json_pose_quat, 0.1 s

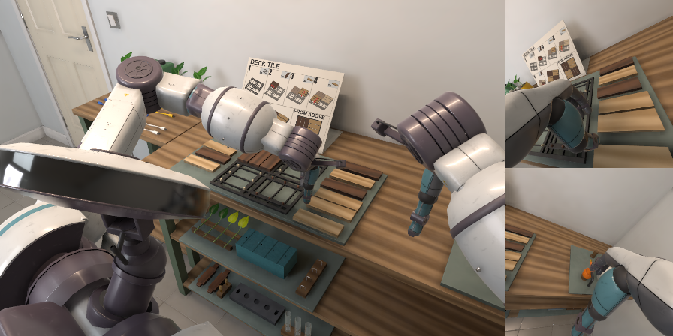R 644 -264 277, 0 0 -100, 97 -26 0, 119, tips 21 -14 152, 30 130 154, 6 130 155. L 744 114 74, 1 3 -100, -83 -55 -2, 50, tips 22 -22 153, 30 -93 155, 5 -93 154. Base. Camera 56 -382 753, 56 59 -57, 70 -72 -6
{"right": {"position": [0.644, -0.264, 0.277], "rotation": [0.001, 0.794, 0.608, 0.001], "gripper": 0.119, "thumb": [0.021, -0.014, 0.152], "index": [0.030, 0.130, 0.154], "middle": [0.006, 0.130, 0.155]}, "left": {"position": [0.744, 0.114, 0.074], "rotation": [0.015, -0.882, 0.472, 0.002], "gripper": 0.050, "thumb": [0.022, -0.022, 0.153], "index": [0.030, -0.093, 0.155], "middle": [0.005, -0.093, 0.154]}, "base": [0.000, 0.000, 0.000]}

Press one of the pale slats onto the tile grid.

{"right": {"position": [0.644, -0.265, 0.277]}, "left": {"position": [0.726, 0.086, 0.073], "rotation": [0.007, -0.840, 0.542, 0.001], "gripper": 0.051, "thumb": [0.022, -0.023, 0.153]}}
